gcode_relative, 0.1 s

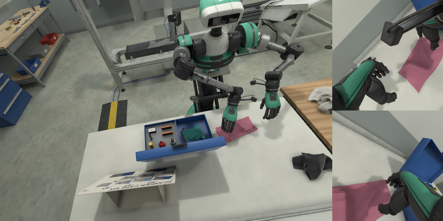R 513 -28 927, 13 -5 -99, 87 -47 13, 64, tips 15 7 124, 21 86 126, 4 86 125, -13 87 122, -27 89 109. L 480 181 965, 1 0 -100, -98 20 -1, 60, tips 15 -9 124, 21 -84 125, 4 -84 126, -13 -84 121, -27 -87 109. Base. Camera 974 -364 1781, -62 -4 -78, 12 98 -14

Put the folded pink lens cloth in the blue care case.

T1 G91 G1 X-0.6 Y3.8 Z0.1 A0.2 B0.6 C-3.1 S63.8
T2 G91 G1 X0.0 Y0.0 Z0.0 A0.0 B0.0 C0.0 S59.5
